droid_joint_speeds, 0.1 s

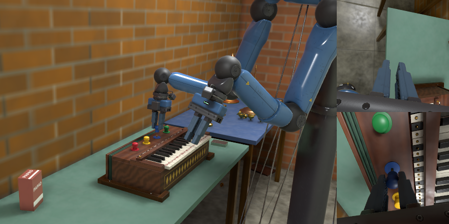R joints 9 12 95 6 -102 -53, 520 -265 173, 9 9 -99, -71 71 0, 22. L joints 10 15 114 0 -101 -150, 576 305 322, 46 8 -88, 58 -78 23, 15. Torso joints 785. Base. Camera 946 1241 677, -29 -92 -27, -96 29 4

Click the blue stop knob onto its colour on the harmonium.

[0.00, -0.02, -0.13, 0.00, 0.15, -0.01, 1.00, 0.00, 0.00, 0.00, 0.00, 0.00, 0.00, 0.85, 0.000, 0.000, 0.000, 0.00]
